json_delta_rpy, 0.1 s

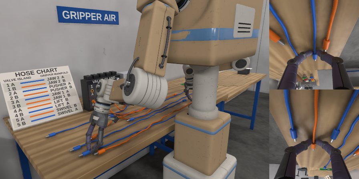R 232 -337 16, 2 -37 -93, 100 4 0, 10, tips 0 -14 146, 0 12 146. L 224 435 16, 2 38 -92, -100 5 0, 9, tips 0 14 146, 0 -12 146. Base. Camera -349 735 416, 70 -66 -27, -69 -72 -3

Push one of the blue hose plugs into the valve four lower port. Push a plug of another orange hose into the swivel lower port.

{"right": {"position": {"x": -0.1, "y": -0.3, "z": -0.1}, "grip": 0.02, "thumb": {"thumb_x": 0.0, "thumb_y": 1.9, "thumb_z": 0.1}, "index": {"index_x": 0.0, "index_y": -3.3, "index_z": -0.2}}, "left": {"position": {"x": -0.1, "y": -0.4, "z": 0.2}, "grip": 0.02, "thumb": {"thumb_x": 0.0, "thumb_y": -1.5, "thumb_z": -1.0}, "index": {"index_x": 0.0, "index_y": 3.3, "index_z": -0.2}}}
